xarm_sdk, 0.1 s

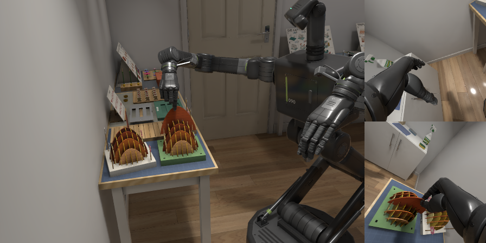R 524 -260 201, 8 12 -99, 47 87 15, 0, tips 15 40 124, 17 52 126, 6 45 63, -10 43 56, -22 42 51. L 384 301 230, 0 0 -100, -100 0 0, 96, tips 15 12 123, 21 -106 124, 4 -106 125, -13 -107 122, -28 -104 102. Base. Camera 1027 755 629, -43 -81 -40, -87 49 -5
right.set_servo_cartesian([523.9, -260.2, 201.1, 171.6, 0.6, 151.8])
right.set_gripper_position(0)
right.move_thumb(15.0, 40.2, 124.3)
right.move_index(16.5, 51.8, 125.5)
right.move_middle(6.2, 44.8, 62.9)
right.move_ring(-10.2, 42.7, 55.5)
right.move_little(-22.0, 41.9, 50.7)
left.set_servo_cartesian([384.0, 300.8, 230.3, 179.9, 0.0, -89.9])
left.set_gripper_position(850)
left.move_thumb(15.1, 12.0, 123.1)
left.move_index(21.1, -105.7, 124.2)
left.move_middle(4.0, -106.2, 125.3)
left.move_ring(-12.5, -106.9, 121.6)
left.move_little(-28.1, -104.4, 102.2)
base.move(0.0, 0.0, 0.0)

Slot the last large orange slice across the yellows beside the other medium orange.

right.set_servo_cartesian([523.6, -260.8, 196.0, 171.6, 0.6, 151.8])
right.move_thumb(17.9, 53.8, 119.4)
right.move_index(18.5, 38.7, 120.8)
right.move_middle(6.2, 44.6, 63.0)
right.move_ring(-10.6, 42.2, 56.0)
right.move_little(-21.5, 41.5, 51.5)
